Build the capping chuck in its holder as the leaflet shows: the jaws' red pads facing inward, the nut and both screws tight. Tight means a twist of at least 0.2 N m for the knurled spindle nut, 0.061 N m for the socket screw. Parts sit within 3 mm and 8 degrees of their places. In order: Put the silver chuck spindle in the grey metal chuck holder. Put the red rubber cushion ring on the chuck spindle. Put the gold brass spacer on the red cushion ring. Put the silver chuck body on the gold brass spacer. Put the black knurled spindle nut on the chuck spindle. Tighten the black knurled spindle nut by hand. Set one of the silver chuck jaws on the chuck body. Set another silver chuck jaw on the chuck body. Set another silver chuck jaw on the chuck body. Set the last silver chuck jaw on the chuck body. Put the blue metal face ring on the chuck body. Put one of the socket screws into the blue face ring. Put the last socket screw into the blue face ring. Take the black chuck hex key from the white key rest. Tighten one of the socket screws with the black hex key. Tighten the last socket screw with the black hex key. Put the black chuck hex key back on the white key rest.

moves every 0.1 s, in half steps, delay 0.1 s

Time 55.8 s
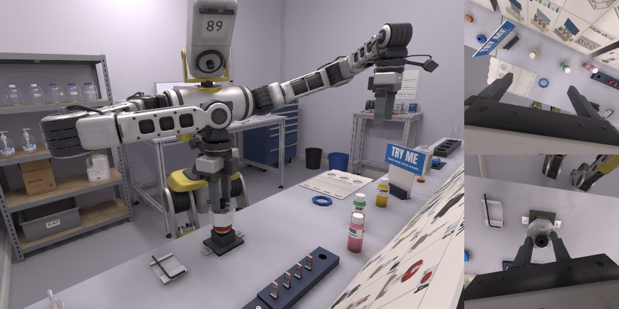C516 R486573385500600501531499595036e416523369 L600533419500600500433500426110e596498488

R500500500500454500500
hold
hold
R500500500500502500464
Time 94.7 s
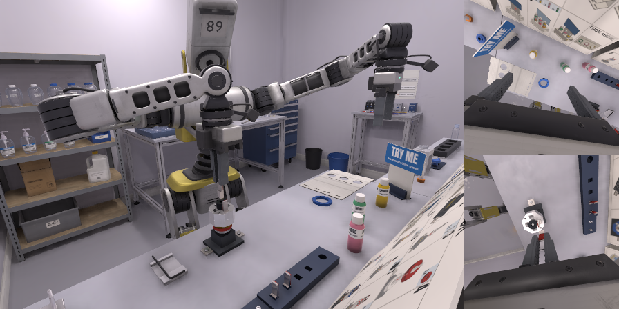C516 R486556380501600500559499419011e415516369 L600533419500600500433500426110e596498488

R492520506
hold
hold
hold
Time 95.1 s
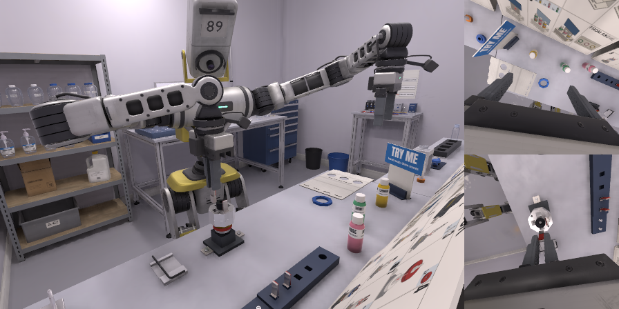C516 R483560382500600500559500419011e412518370 L600533419500600500433500426110e596498488

hold
R502502500
hold
R502506500
R502508500
R500510500
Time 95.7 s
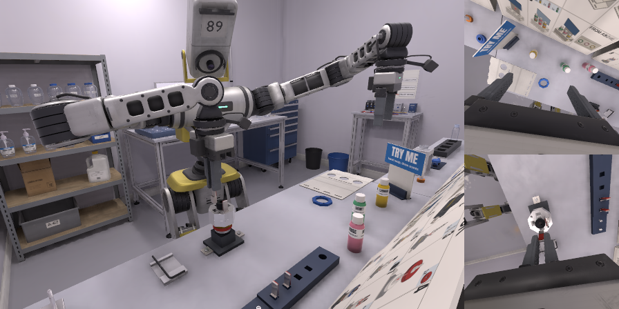C516 R483561382500600500559500419011e413518370 L600533419500600500433500426110e596498488

R500510500
R500512500
R500512500
R500510500
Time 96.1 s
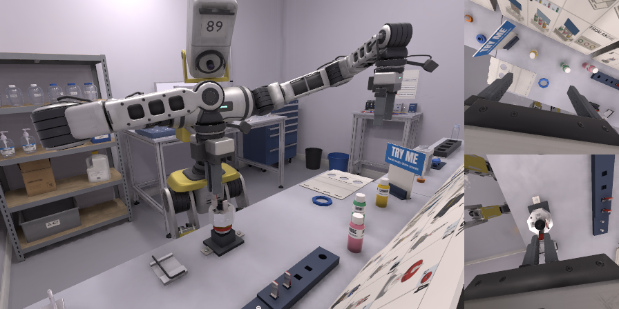C516 R483563382500600500559500419011e413519370 L600533419500600500433500426110e596498488

R500510500
R500510500
R500512500
R500512500
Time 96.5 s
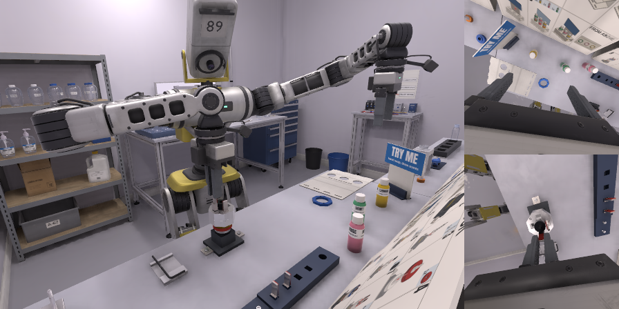C516 R483566382500600500559500419011e413520370 L600533419500600500433500426110e596498488

R500510500
R500510500
R500510500
R500510500
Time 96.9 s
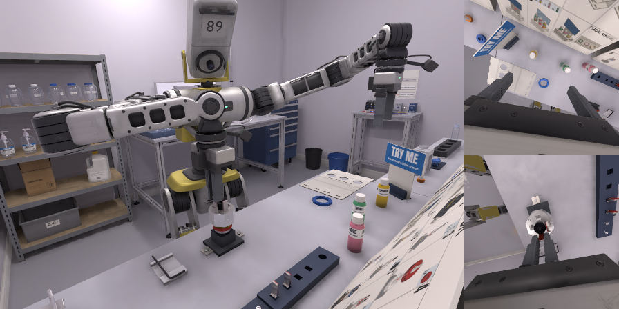C516 R483568382500600500559500419011e412521370 L600533419500600500433500426110e596498488

R500510500
R500510500
R500508500
hold
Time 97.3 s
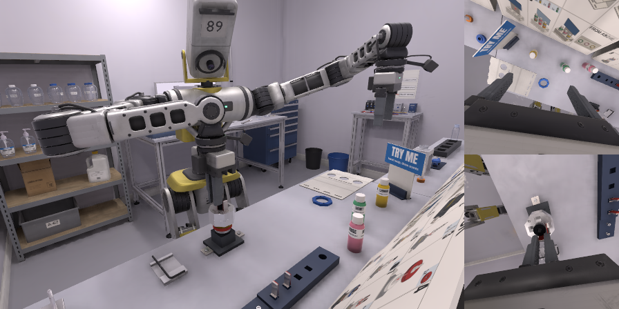C516 R483570382500600500559500419011e412522370 L600533419500600500433500426110e596498488

hold
R500500500
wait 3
R500500500500500500510
R500500500500500500508
hold
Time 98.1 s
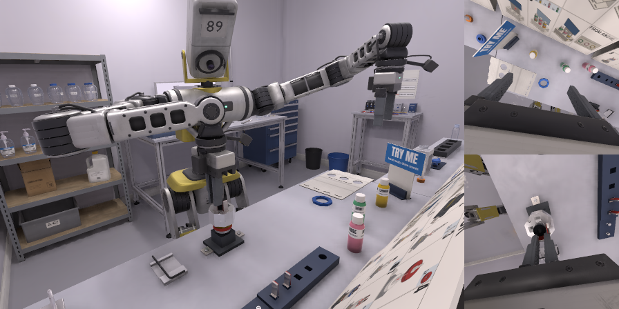C516 R483570382500600500559500419021e412522370 L600533419500600500433500426110e596498488

hold
R500498500
R500492500
R502480498
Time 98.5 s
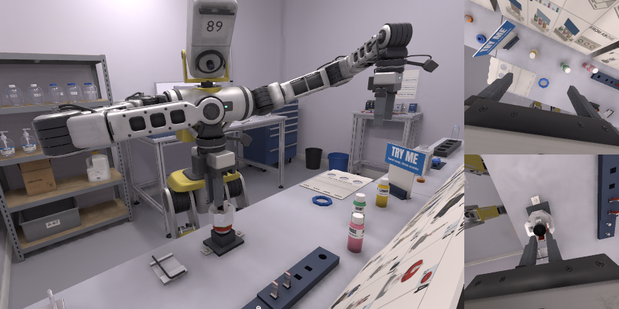C516 R483570382500600500559500419019e412522370 L600533419500600500433500426110e596498488

R512468488
R527466473
R544478451
R558496436500498500509
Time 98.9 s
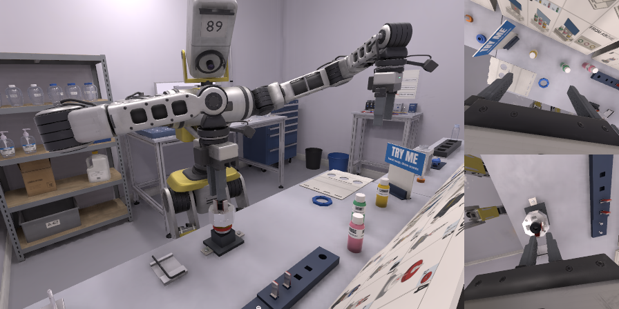C516 R487564378500600500559500419019e418520369 L600533419500600500433500426110e596498488

R564514430
R564528430498496500500
R562538432498496500500
R562542432
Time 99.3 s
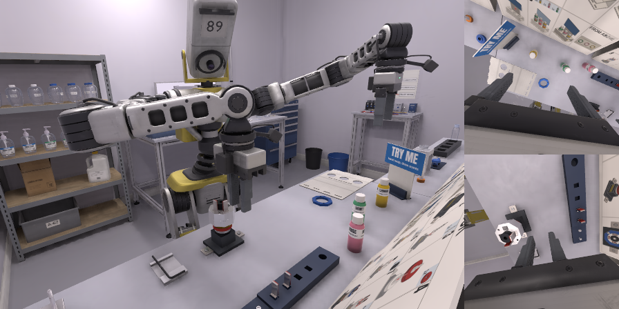C516 R501567363500600501561500420028e431521368 L600533419500600500433500426110e596498488

R562544432498498500500
R560544434498496500500
R552544444
R537542457
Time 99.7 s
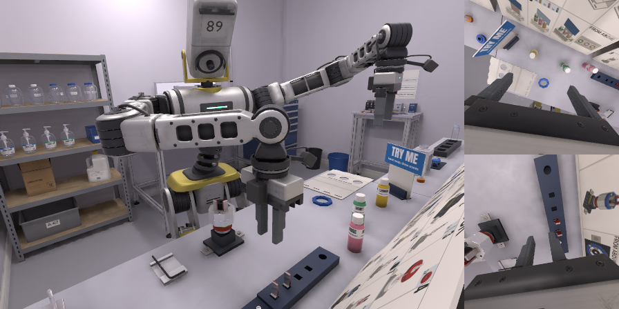C516 R514576349499600501562501422028e447525371 L600533419500600500433500426110e596498488

R521534475
R508524488
R504512496
hold
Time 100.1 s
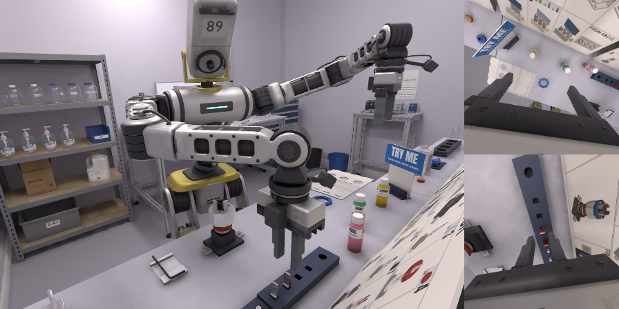C516 R518582344500600500562500422028e451527372 L600533419500600500433500426110e596498488

R500502500
hold
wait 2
R500506500
R500514500
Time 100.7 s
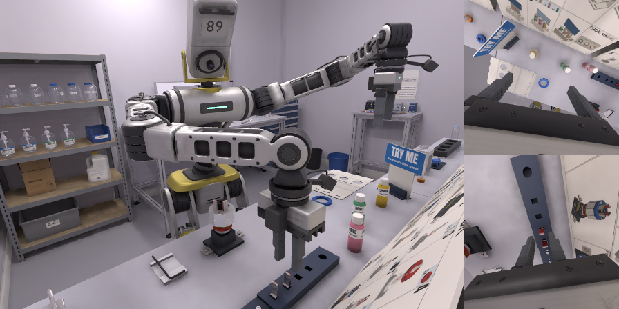C516 R518583344500600500562500422028e452527372 L600533419500600500433500426110e596498488

R500524500500498500500
R500530498
R500526498
R500518500
